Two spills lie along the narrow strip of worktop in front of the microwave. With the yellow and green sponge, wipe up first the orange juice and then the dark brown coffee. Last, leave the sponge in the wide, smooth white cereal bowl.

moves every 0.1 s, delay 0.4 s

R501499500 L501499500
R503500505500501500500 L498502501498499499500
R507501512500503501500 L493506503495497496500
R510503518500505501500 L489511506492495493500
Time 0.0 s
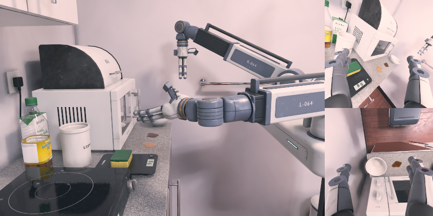C513 R530538599500600500494500400126t500425646i512574647m488574647e549487586 L498547456443507582572456554126t500575645i512426647m488426647e556542415

R512504522500506501500 L487516509489493491500
R513505523500506501500 L487518510487492490500
R514505523501505502500 L487518510487492490500
R513504521501505502500 L486518510487491490500
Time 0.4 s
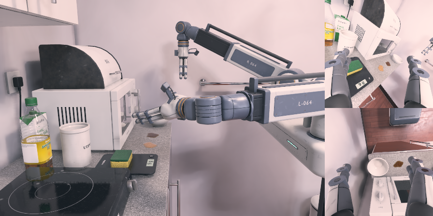C513 R531539603499600500491500400126t500425646i512574647m488574647e550488589 L495549456441513579568456558126t500575645i512426647m488426647e556541416

R511503517500505501500 L486518510487491490500
R507501511 L487518510487492489500
R504500504 L486518510487492489500
L485518510487492490500
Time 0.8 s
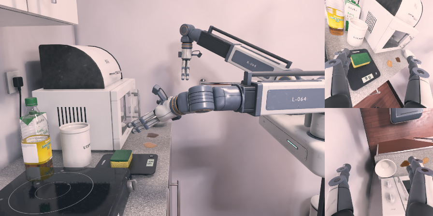C513 R536542613497600500483500401126t500425646i512574647m488574647e555490596 L489558460436536568555459573126t500575645i512426647m488426647e553538423

L485518510487492490500
L485518511487492490500
L485518511487492490500
L485519510487492490500
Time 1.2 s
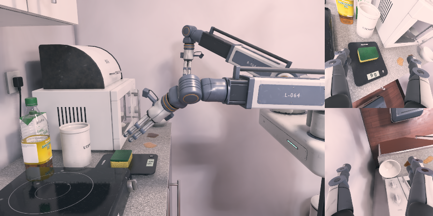C513 R539543617497600500480500402126t500425646i512574647m488574647e558491601 L482567465436558551539466586126t500575645i512426647m488426647e547534434

L485519510487492489500
L485519510487492489500
L485519510487492490500
L487516509489493492500
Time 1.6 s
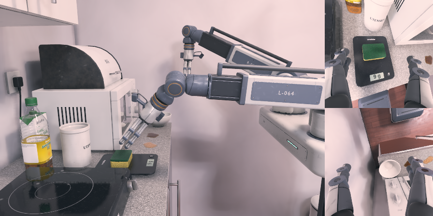C513 R539543617497600500480500402126t500425646i512574647m488574647e558491601 L475576469442575532524479595126t500575645i512426647m488426647e538532447

L490511507492494494500
L495506504495496496500
hold
hold
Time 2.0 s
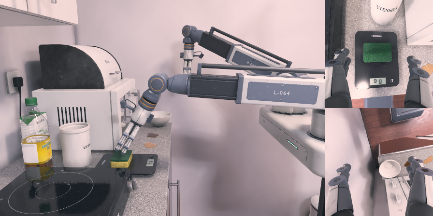C513 R539543617497600500480500402126t500425646i512574647m488574647e558491600 L469585473452587510510494599126t500575645i512426647m488426647e525533461

hold
hold
hold
R502497499 L501497499
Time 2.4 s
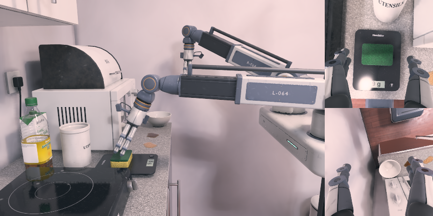C513 R539543617497600500480500402126t500425646i512574647m488574647e558491600 L467588474456590502505500600126t500575645i512426647m488426647e518534468

hold
hold
hold
L500510498t500495500i500505500m500505500
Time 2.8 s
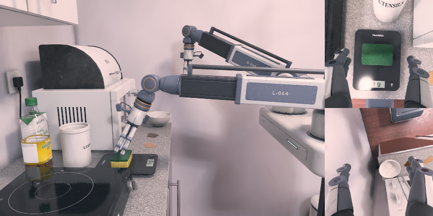C513 R539543617497600500480500402126t500425646i512574647m488574647e558491601 L467588474456590502505500600126t500575645i512426647m488426647e519534468

L498521497t500488500i500512500m500512500
L497525497500499500500t500488500i500512500m500512500
L497522498t500490500i500511500m500511500
L498517499t500493500i500511500m500511500
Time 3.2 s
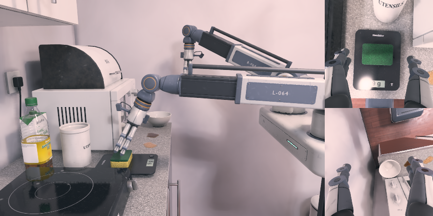C513 R539542617497600500480500402126t500425646i512574647m488574647e558491600 L467588474456590503505500600126t500575645i512426647m488426647e519534468

L498510500t500495500i500511500m500511500
L500504500t500495500i500511500m500511500
Lt500494500i500509500m500509500
Lt500492500i500504500m500504500
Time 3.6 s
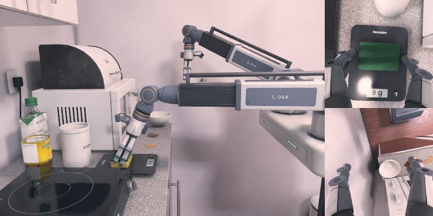C513 R539542617497600500480500402126t500425646i512574647m488574647e558491600 L465598473456590502504500600104t500561646i512440647m488440647e517542467

Lt500491500i500504500m500504500
Lt500499500i500501500m500501500
L501499499t500496500i500506500m500506500
Lt500491501i500510500m500510500
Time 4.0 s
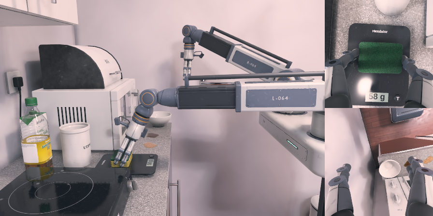C513 R539542617497600500480500402126t500425646i512574647m488574647e558491600 L465600473456590502504500600088t500556646i512451647m488451647e517544467

Lt500488500i500512499m500512499
Lt500487500i500511500m500511500
Lt500488499i500510499m500510499
Lt500489499i500510499m500510499
